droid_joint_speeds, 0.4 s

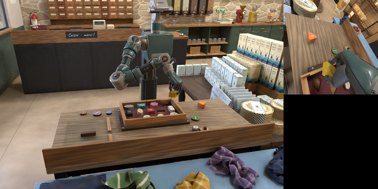R joints 50 32 -57 129 47 -95 39, 412 12 129, -10 -8 -99, 79 60 -13, 20, tips 15 23 124, 15 70 125, 7 45 62, -10 43 56, -22 42 51. Torso joints 743. Base. Camera 1646 -576 699, -88 26 -40, 28 96 1

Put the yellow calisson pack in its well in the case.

[-0.38, 0.26, -0.10, 0.18, -0.42, 0.15, 0.26, 0.95, 0.000, 0.000, 0.000, 0.000, 0.000, 0.000, 0.000, 0.000, 0.000, 0.000, 0.000, 0.000, 0.000, 0.000, 0.000, 0.000, 0.000, 0.000, 0.000]
